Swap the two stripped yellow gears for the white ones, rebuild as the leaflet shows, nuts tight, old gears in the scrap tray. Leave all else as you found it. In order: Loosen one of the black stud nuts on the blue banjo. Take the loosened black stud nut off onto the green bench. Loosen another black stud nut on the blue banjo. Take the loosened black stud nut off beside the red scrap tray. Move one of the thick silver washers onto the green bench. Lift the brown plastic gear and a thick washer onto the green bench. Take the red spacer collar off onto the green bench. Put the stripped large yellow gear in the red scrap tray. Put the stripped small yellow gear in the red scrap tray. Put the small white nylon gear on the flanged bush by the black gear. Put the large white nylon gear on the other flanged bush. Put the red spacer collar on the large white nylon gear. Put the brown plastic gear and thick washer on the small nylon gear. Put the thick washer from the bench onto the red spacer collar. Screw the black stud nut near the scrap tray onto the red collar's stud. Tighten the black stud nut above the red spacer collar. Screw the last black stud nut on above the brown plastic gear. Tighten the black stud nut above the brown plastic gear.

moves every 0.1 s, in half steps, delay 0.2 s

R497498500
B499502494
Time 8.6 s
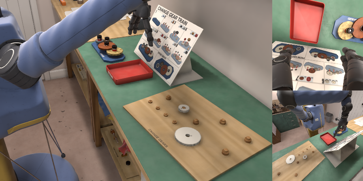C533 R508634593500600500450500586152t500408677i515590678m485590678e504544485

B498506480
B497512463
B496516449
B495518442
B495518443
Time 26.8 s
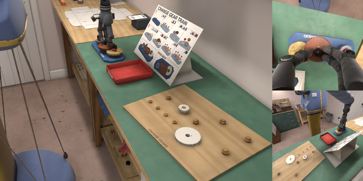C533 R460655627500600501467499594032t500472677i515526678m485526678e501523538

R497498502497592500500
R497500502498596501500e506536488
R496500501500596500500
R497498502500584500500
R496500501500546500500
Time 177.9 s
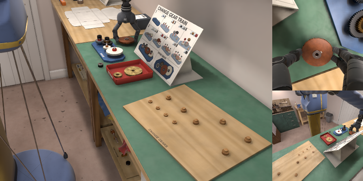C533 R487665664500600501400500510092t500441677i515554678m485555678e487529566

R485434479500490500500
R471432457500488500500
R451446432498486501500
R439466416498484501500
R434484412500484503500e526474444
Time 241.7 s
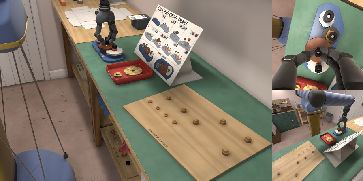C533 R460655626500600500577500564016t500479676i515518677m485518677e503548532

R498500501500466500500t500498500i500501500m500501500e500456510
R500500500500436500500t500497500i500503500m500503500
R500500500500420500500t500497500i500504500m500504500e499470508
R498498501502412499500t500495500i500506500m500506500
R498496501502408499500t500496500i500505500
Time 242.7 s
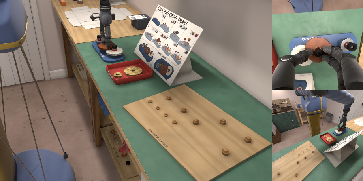C533 R460655626500600500457500590032t500472677i515527678m485526678e502530536

R500498503500406500500m500501500
R500498503500406500500e494464509
R498498501500410500500
R497496502502414499500e496482505
R497498502502414499500
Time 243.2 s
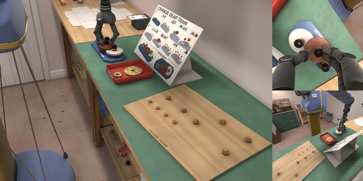C533 R461655627500600499402500522032t500472677i515527678m485527678e500519541

R500498503500410500500
R498498504500406500500
R497498502500402500500
R494498502503400500500
R497496502503402500500e483458517
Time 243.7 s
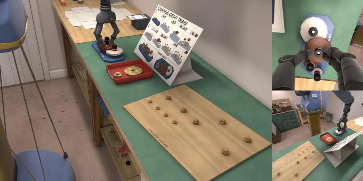C533 R461655627500600499422500438032t500472677i515527678m485527678e497512544

R498498501502402499500
R497496502502402499500
R496498501500402500500
R496498498500400500500e480462520
R496498501502402499500
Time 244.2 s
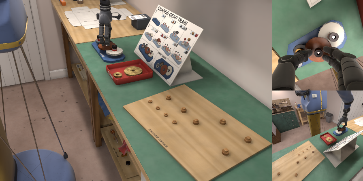C533 R460655627500600500505500400032t500472677i515527678m485527678e492501550

R497498500502402499500e475462523
R496498498500402500500
R497496500501402502500
R497498500501402502500e470464524
R499498498500402500500
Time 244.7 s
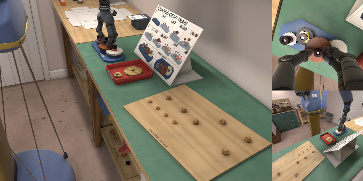C533 R460655627500600500584500446032t500472677i515527678m485527678e485489557

R497496500502406499500
R497496500502440499500
R499498498500480500500
hold
hold
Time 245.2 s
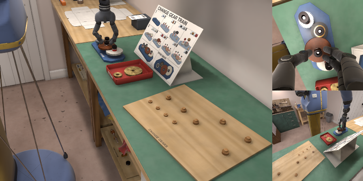C533 R460654627500600500600500509032t500472677i515527678m485527678e478482562

Rt500504500i500498500m500497500e510510493
R496498501500508500500t500512500i500489500m500489500e524524482
R497498502500540500500t500512500m500488500e539542469
R501498502500572500500t500505500i500490500m500495500
R501498502498588501500t500503498i500500499
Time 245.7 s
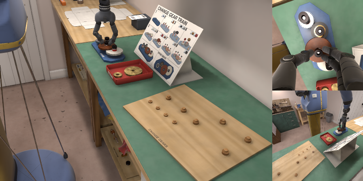C533 R460654627500600500600500495018t500479678i515520678m485520679e482486558

R500500503497596500500t500509496i500498498m500496498
R500500503499598498500t500514494i500495497m500493497
R498498501499598498500t500514495i500493498m500492497e527542476
R500498500499598498500i500493498
R500496500500600500500
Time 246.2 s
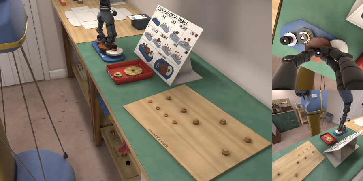C533 R460655627500600500558500418017t500480677i515519677m485519678e491498551

R500496500498598501500m500492497e520542480
R500498500497598500500
R500498500499598498500
R499496498500598500500e518542477
R499496498498598501500
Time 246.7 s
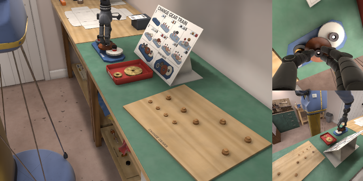C533 R461655628500600500467500406017t500480677i515519678m485519678e497510545

R499498498498598501500
R497496500499592498500e509530489
R496496498497586500500e502508499
R497496500498584501500
R497496500500590500500
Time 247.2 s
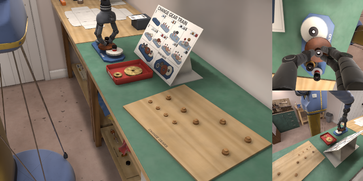C533 R461655627500600500405500468016t500480677i515519678m485519678e500518541

R496496498500594500500e508536487
R496496501498594501500
R496498501498594501500
R496496501500594500500e507536485
R496496501499594498500
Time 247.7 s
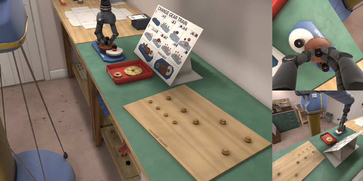C533 R461655626500600500416500554016t500480677i515519678m485519678e502528537

R494496502498594501500
R495496504498596501500
R495496504500594500500e502528496
R495496504500594500500
R495496504498594501500
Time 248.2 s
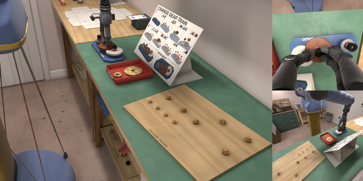C533 R460655626500600500491500600016t500480677i515519678m485519678e503537534

R498496504498594501500e501528492
R498496504500594500500
R498496504499588498500
R500496503499556498500
hold
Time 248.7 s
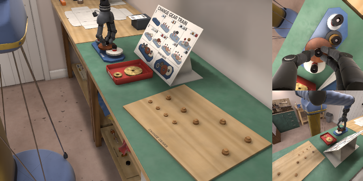C533 R459655626500600500571500570016t500480677i515519678m485519678e503546533

R500496503
hold
Rt500509497i500495498m500494498e500492500
Rt500503499i500498499m500498499e501480502
R500496503500492500500t500499500i500501500m500501500e501470504
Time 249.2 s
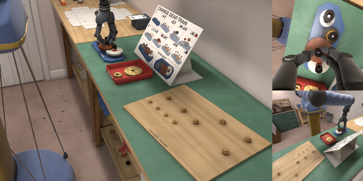C533 R459655626500600500577500563017t500480677i515519678m485519678e503546533

R500496500500464500500t500498500i500502500m500502500e500452507
R500498500500434500500t500497500i500504500m500504500
R498498501502420499500t500497499i500504500m500505500
R498498501502412499500t500494499i500506500m500505500e499468506
R500498500500408500500t500496499i500504500
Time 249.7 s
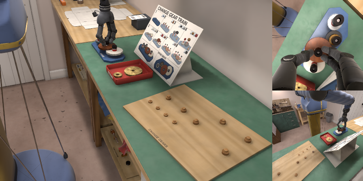C533 R460655626500600500544500590025t500476677i515523678m485523678e503536535

R500498500500406500500t500498500i500502500
R498498501500406500500e497466507
R498498501500406500500
R500496503500406500500
R498498501502408499500e493466510
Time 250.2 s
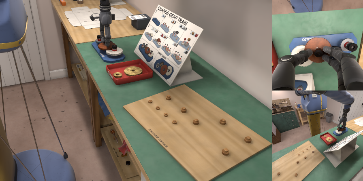C533 R460655626500600499457501590032t500472677i515526678m485526678e501526538

R498498501502412499500
R498498501501416502500
R500498503500418500500e500490500
R500498503500412500500
R498498504500408500500
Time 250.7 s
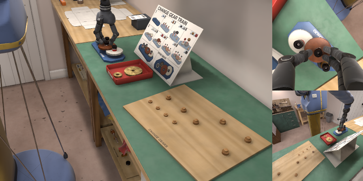C533 R461655626500600500404500527032t500472677i515526678m485526678e500519540

R497498502502406499500e487464517
R497498502502402499500
R497496502502400499500
R497498502500402500500e484462519
R497498502500402500500
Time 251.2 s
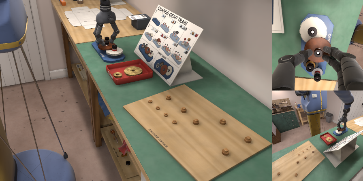C533 R461655627500600500421500439032t500472677i515526678m485526678e496509545

R496498501503402500500e481460518
R496498501503402500500
R496498501502402499500
R496498501500402500500
R497496500500402500500e473460524
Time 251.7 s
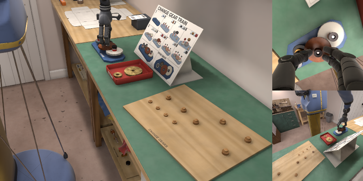C533 R460655627500600500503500400032t500472677i515526678m485526678e490497552

R496498498500402500500
R496498498503402500500
R497498500503402500500e470466524
R499498498500402500500
R497498500500402500500
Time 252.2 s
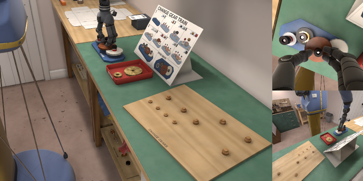C533 R460655627500600500583500445032t500472677i515526678m485526678e482486559

R497498500503406500500
R499496498501436502500e477478516
R500496497500476500500
R497498500
hold
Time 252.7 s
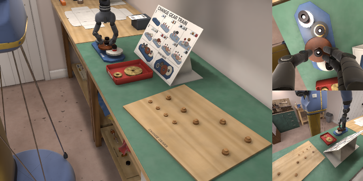C533 R460655627500600500600500509032t500472677i515526678m485526678e474479565

hold
hold
Rt500507500i500494500m500493500e511512495
R498498501500506500500t500512500i500488500m500488500e526524481
R498498501500538500500i500489500e541542468
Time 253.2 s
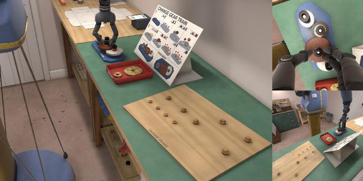C533 R460655627500600500600500508029t500474677i515525678m485525678e475480565

R500498500499572498500t500502499i500499499m500499499
R498498501497590500500t500506496i500497497m500497497
R500498503498598501500t500511495i500494497m500495497
R500498503500600500500t500511495
R501496502499598498500t500512496i500492498m500494499e528540477
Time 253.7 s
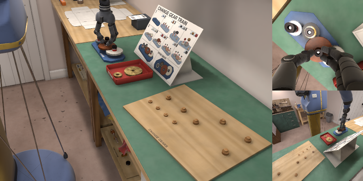C533 R460655627499600500584501445018t500479676i515520677m485518677e486490556

R501496502499598498500
R500496500499598498500i500493498
R500498500497598500500m500494498e524542478
R502498499498600501500
R502496499500598500500
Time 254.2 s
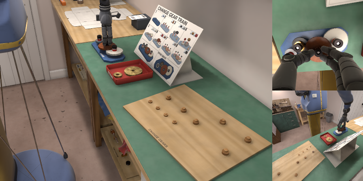C533 R460655627500600500504500400017t500479676i515519678m485518678e493502549

R500498497499598498500e519540479
R499498498497598500500
R499496498497598500500
R499496498499598498500e514540482
R498496497500598500500
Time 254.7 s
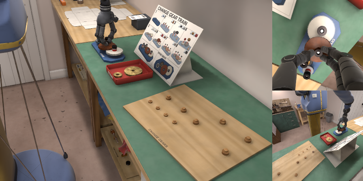C533 R461655627500600500421500439017t500479676i515519678m485518678e498514543

R498496497498594501500e509528486
R498496497498588501500e502510496
R496496498497586500500
R496496498497588500500
R494496499500592500500e508538487
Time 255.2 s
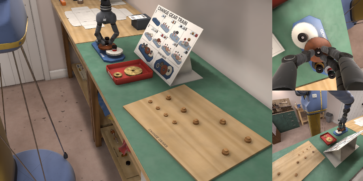C533 R461655627500600500403500523017t500480676i515519678m485518678e500521540

R494496499500594500500
R494496499500594500500e506532488
R493496500498594501500
R493496500498594501500
R494496502500596500500e504532492
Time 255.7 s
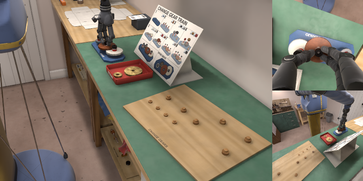C533 R461655626500600500457500590017t500480676i515520678m485519678e502531536

R494496502500594500500
R494496502498594501500
R495496504498594501500e501534494
R495496504498594501500
R495496504500586500500
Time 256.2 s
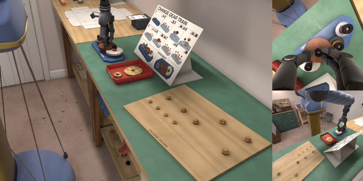C533 R460655626500600500546500589017t500480676i515520678m485519678e503540533

R498496504499550498500e500512497
hold
R498496504500502500500
hold
hold
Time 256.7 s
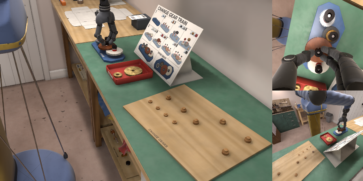C533 R460655626500600500577500563017t500480676i515520678m485518678e503544533

R498498501500500500500
hold
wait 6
Rt500509496m500494498e500492503
R497496502500492500500t500504498i500497499m500497499e498468511
R497496502500464500500t500499500i500501500m500501500e498450514
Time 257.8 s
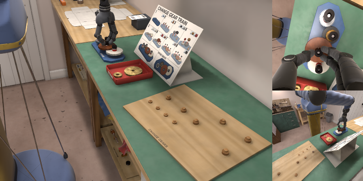C533 R460655626500600500578500563017t500480676i515520678m485518678e503543533

R498496501500436500500t500499500i500502500m500502500
R498496501500422500500t500498500i500503500m500503500
R498498501502412499500t500497500i500504500m500504500e496470508
R500498500502406499500t500494500i500505500m500506500
R498498501500404500500e497462507
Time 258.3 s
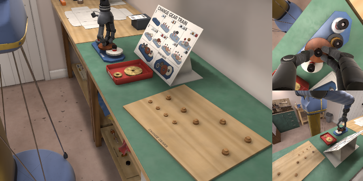C533 R460655626500600500528500596023t500476677i515523678m485522678e502532536

R498498501500402500500t500497500
R501496502500404500500
R500498503500404500500e494466509
R498498501502406499500
R500498503502412499500e496484505
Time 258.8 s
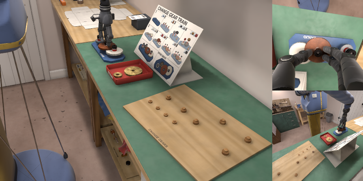C533 R460655626500600500440500580032t500472677i515526678m485527678e500522539

R500498503500416500500
R500498503500412500500
R500498503502408499500
R497498502502406499500e489466513
R495498504500404500500
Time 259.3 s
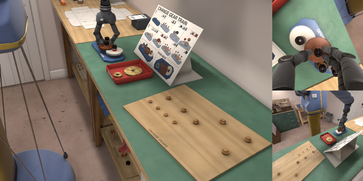C533 R461655627500600500400500506033t500472677i515527678m485527678e498515542

R497498502500402500500e484460519
R498498501500404500500
R497496502502404499500
R496498501503402500500e480462520
R496498501501402502500
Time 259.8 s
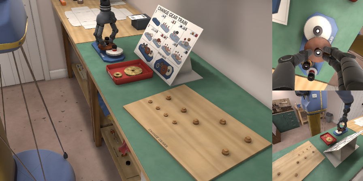C533 R461655627500600500436500423033t500472677i515527678m485527678e494504548

R496498501502400499500
R497498500502400499500e475462523
R497498500500400500500
R496496501500400500500
R497498500501412502500e473468524
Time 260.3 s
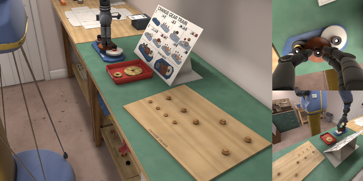C533 R460655627500600500527500404033t500472677i515527678m485527678e486492556

R497498500501450502500
R498498501502486499500
hold
hold
Rt500506500i500494500m500494500
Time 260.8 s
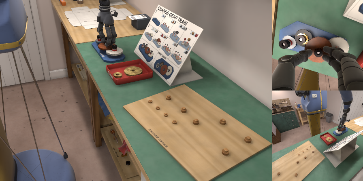C533 R460655627500600500564500423033t500472677i515527678m485527678e482487559

Rt500512500i500488500m500488500
Rt500512500m500488500
Rt500504498i500497499m500497499
Rt500511494i500493496m500493496
Rt500520490i500486493m500486493
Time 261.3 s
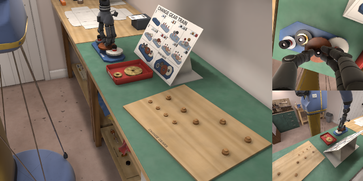C533 R460655627500600500563500423019t500478678i515520679m485519679e482487559

R499496498500512500500t500523489i500484493m500484493
R500496500500552500500t500523490i500483494m500484494
R500496500498586501500
R500494500498598501500m500484494
R499494498500600500500e527542476
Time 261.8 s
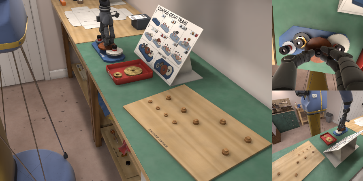C533 R460655628500600500532500405016t500480676i515518677m485518677e486492555

R499494498499600498500
R499494498497598500500
R499494498498600501500e524542475
R499494498500600500500
R499494498500598500500
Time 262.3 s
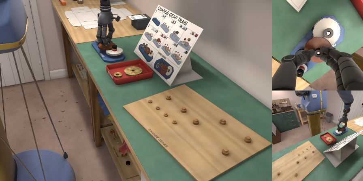C533 R461655627500600500440499420016t500480676i515518678m485518677e493503548

R498494497500598500500e520542476
R496494498498600501500
R497494500498598501500e514538482
R497494500497594500500
R496494498499596498500
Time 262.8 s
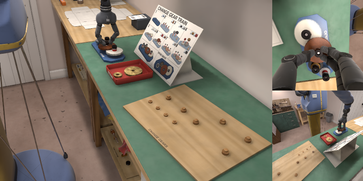C533 R461656627499600500400499502015t500480676i515518678m485518677e499515542

R496494501500596500500e512538482
R496494501498596501500
R496494501498594501500
R496494501500594500500e506536488
R497494502499596498500
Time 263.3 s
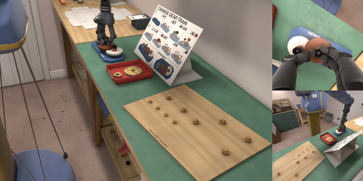C533 R461656626499600500441500581016t500480676i515518678m485519678e501526537

R498494504499590498500m500481492
R500494503500568500500
R501500502500482500500e500494500
Ri500489495m500479492
R501498502
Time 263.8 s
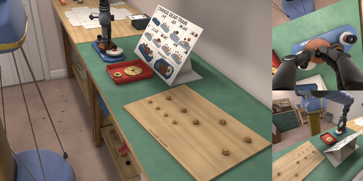C533 R459656626500600500488500599014t500481676i515514677m485520678e502531536

hold
hold
R498498501500500500500
hold
hold
hold
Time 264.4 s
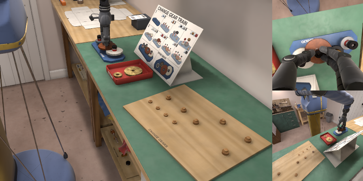C533 R459656626500600500484500599014t500481676i515515677m485521678e502531536

R498498501500500500500
hold
hold
hold
R500498503500496500500t500519492i500490495m500481493
R501498502499494498500t500509497i500495498m500491497
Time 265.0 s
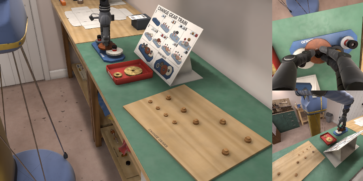C533 R459656626500600500485500599014t500481676i515515677m485521678e502531536

R501498502499494498500t500499500i500501500m500501500
R501494502t500498500i500501500m500502500
R501478502t500497500i500503500m500503500
R500456500t500497500i500503500m500503500
R492436496t500491500i500512500m500509500
